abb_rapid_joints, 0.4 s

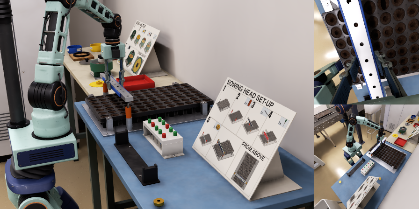R joints -47 17 -4 103 1 61 -48, 360 309 1033, -1 -2 -100, 100 1 -1, 43. Torso joints 349. Base. Camera -147 -1669 1656, 31 89 -34, 94 -35 -4
MoveAbsJ [-46.6,17.1,-3.9,103.0,1.0,61.2,-48.2], vmax, fine, tool0;
g_MoveTo 43.0;
Set_torso [349.4];
Set_base [0.0,0.0,0.0];

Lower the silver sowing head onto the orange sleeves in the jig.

MoveAbsJ [-46.0,19.3,-3.8,100.9,1.5,63.1,-48.8], vmax, fine, tool0;
g_MoveTo 33.3;
Set_base [-0.1,-0.1,0.0];
